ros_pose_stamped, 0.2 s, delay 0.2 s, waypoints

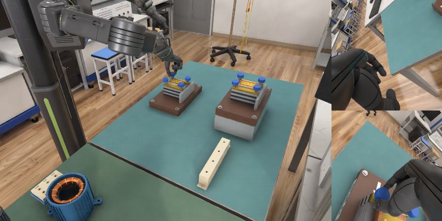R 475 -82 111, 0 0 -100, 77 64 1, 11, tips 15 23 105, 12 56 106, 6 37 59, -8 34 54, -18 34 49. L 453 289 181, 0 0 -100, -93 38 0, 16, tips 14 -20 90, 14 -59 92, 5 -36 62, -8 -34 55, -18 -33 50. Base. Camera 354 -1074 617, 7 81 -58, 99 -11 -3
right_pose: {position: {x: 0.4751, y: -0.0822, z: 0.1110}, orientation: {x: 0.424, y: 0.906, z: 0.003, w: 0.001}}
right_gripper: {position: 0.0113}
right_thumb: {thumb_x: 0.0149, thumb_y: 0.0226, thumb_z: 0.1048}
right_index: {index_x: 0.0122, index_y: 0.0562, index_z: 0.1061}
right_middle: {middle_x: 0.0056, middle_y: 0.0367, middle_z: 0.0591}
right_ring: {ring_x: -0.0081, ring_y: 0.0337, ring_z: 0.0542}
right_little: {little_x: -0.0182, little_y: 0.0336, little_z: 0.0487}
left_pose: {position: {x: 0.4532, y: 0.2890, z: 0.1814}, orientation: {x: -0.558, y: 0.830, z: -0.002, w: 0.001}}
left_gripper: {position: 0.0157}
left_thumb: {thumb_x: 0.0137, thumb_y: -0.0195, thumb_z: 0.0901}
left_index: {index_x: 0.0140, index_y: -0.0595, index_z: 0.0917}
left_middle: {middle_x: 0.0055, middle_y: -0.0362, middle_z: 0.0620}
left_ring: {ring_x: -0.0080, ring_y: -0.0339, ring_z: 0.0553}
left_little: {little_x: -0.0182, little_y: -0.0332, little_z: 0.0498}
base: {forward: 0.0000, left: 0.0000, turn_left: 0.000}

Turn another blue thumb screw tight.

right_pose: {position: {x: 0.4749, y: -0.0823, z: 0.1120}, orientation: {x: 0.424, y: 0.905, z: 0.002, w: 0.000}}
right_gripper: {position: 0.0138}
right_thumb: {thumb_x: 0.0028, thumb_y: 0.0220, thumb_z: 0.1047}
right_index: {index_x: 0.0240, index_y: 0.0566, index_z: 0.1059}
right_middle: {middle_x: 0.0055, middle_y: 0.0366, middle_z: 0.0587}
right_ring: {ring_x: -0.0081, ring_y: 0.0337, ring_z: 0.0534}
right_little: {little_x: -0.0180, little_y: 0.0336, little_z: 0.0488}
left_pose: {position: {x: 0.4532, y: 0.2889, z: 0.1814}, orientation: {x: -0.558, y: 0.830, z: -0.002, w: 0.001}}
left_gripper: {position: 0.0154}
left_thumb: {thumb_x: 0.0138, thumb_y: -0.0194, thumb_z: 0.0901}
left_index: {index_x: 0.0145, index_y: -0.0579, index_z: 0.0917}
left_middle: {middle_x: 0.0055, middle_y: -0.0362, middle_z: 0.0621}
left_ring: {ring_x: -0.0080, ring_y: -0.0339, ring_z: 0.0554}
left_little: {little_x: -0.0179, little_y: -0.0331, little_z: 0.0492}
